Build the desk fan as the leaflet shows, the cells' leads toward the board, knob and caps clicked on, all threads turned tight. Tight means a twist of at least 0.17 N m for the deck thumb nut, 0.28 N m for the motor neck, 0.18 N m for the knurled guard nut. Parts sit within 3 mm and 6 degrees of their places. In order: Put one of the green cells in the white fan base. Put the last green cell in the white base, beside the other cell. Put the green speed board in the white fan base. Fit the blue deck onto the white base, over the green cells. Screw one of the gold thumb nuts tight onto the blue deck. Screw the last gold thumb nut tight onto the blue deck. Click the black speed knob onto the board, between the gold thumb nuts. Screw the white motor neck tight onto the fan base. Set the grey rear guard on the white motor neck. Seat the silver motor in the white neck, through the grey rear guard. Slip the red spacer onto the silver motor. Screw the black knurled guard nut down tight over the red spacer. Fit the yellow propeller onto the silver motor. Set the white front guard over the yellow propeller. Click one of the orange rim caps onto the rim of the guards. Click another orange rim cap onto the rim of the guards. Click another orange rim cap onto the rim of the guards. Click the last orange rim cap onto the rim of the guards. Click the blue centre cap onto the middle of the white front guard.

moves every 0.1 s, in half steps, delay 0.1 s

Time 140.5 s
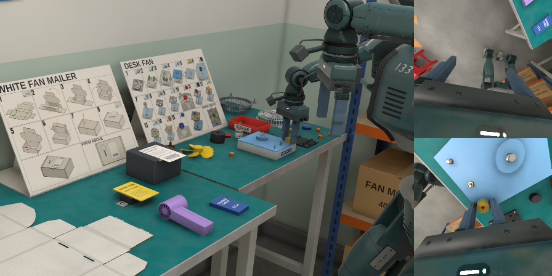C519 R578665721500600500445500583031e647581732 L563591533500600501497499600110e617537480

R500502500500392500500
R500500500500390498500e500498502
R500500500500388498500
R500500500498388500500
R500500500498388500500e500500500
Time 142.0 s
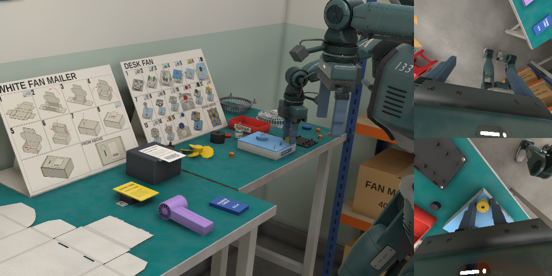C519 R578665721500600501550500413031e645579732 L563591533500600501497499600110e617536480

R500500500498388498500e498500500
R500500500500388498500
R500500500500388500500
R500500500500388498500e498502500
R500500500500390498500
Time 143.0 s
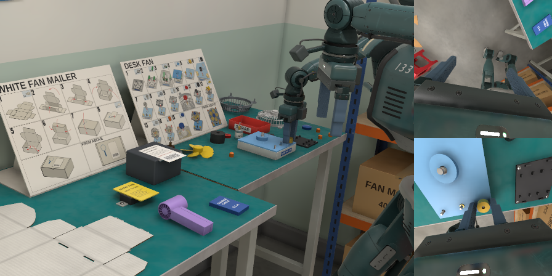C519 R578665721500600500549500587031e645577732 L563591533500600500497499600110e617536480

hold
R500500500
R500500500500508500500
R500500500500546500500
R500500500500590500500e500506500
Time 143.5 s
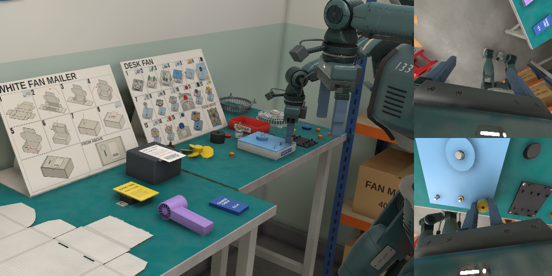C519 R578665721500600500524500597022e645577732 L563591533500600500497499600110e617536480

R500500500502608500500
R500500500502610500500
R500500500502612502500e502506500
R500500500502612502500
R500500500502612500500
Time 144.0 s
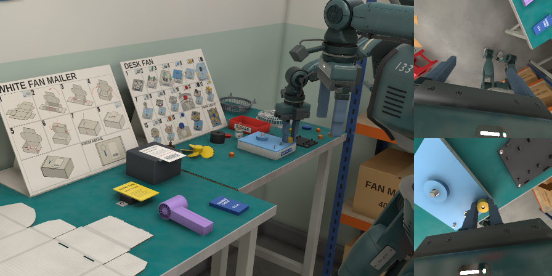C519 R578665721500600500593500536022e645578732 L563591533500600501497499600110e617537480

R500500500502612500500
R500500500502612502500e500506500
R500500500502612502500
R500500500502612502500
R500500500502612500500e498504500
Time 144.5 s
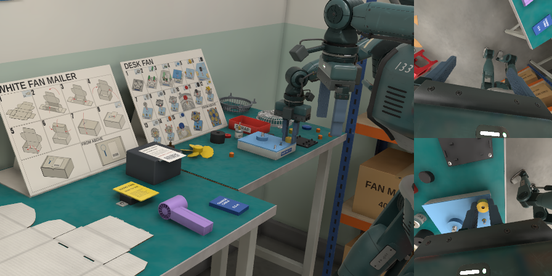C519 R578665721500600500578500437022e646578732 L563591533500600500497500600110e617536480

R500500500502612500500
R500500500502612502500
R500500500504612501500e500506500
R500500500504612499500
R500500500502612500500
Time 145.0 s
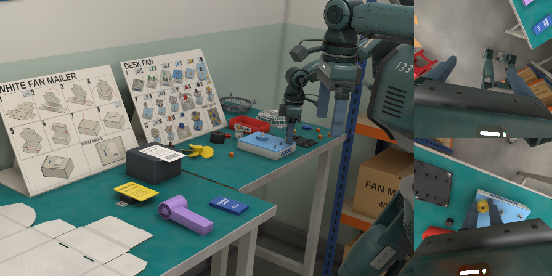C519 R578665721500600500483500402022e646579732 L563591533500600501497499600110e617537480

R500500500502612500500e502506502
R500500500502612500500
R500500500502612500500
R500502500504610499500
R500502500504612499500e498508502
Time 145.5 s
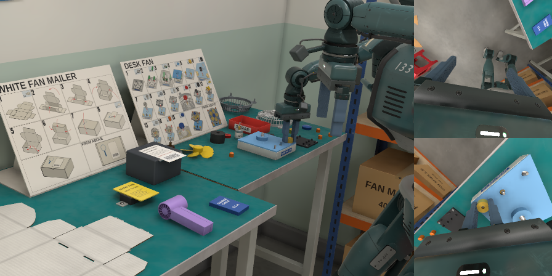C519 R578665721500600499406500467022e646580732 L563591533500600500497500600110e617536480

R500502500502612500500
R500502500502612500500
R500502500502612500500e500502502
R500502500502604500500
R500502500502566500500
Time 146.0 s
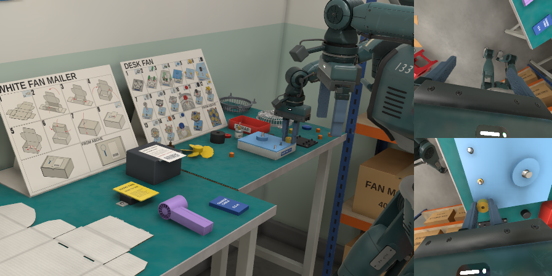C519 R578665721500600500425500566022e646581732 L563591533500600501497499600110e617537480

hold
hold
hold
R500502500502500500510
R500502500502500500509
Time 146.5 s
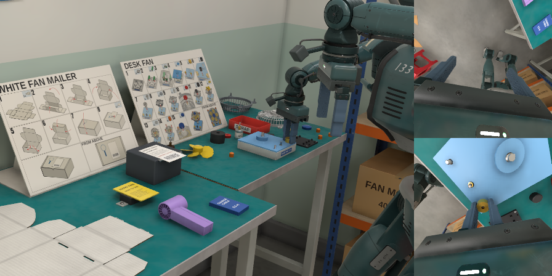C519 R578665721500600500447500585022e646581732 L563591533500600501497499600110e617537480

R500500500
R500498500500498500500
R500500500500474500500
R500500500500428500500e502500502
R500500500498398500500
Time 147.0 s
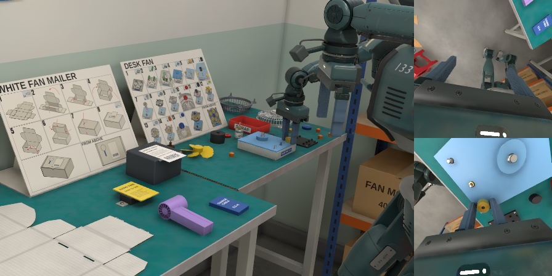C519 R578665721500600501441500580031e646580732 L563591533500600501497499600110e617537480

R500500500498388498500e500498502
R500500500500388498500
R498500500500386500500
R500500500498386500500e502502502
R500500500498386500500
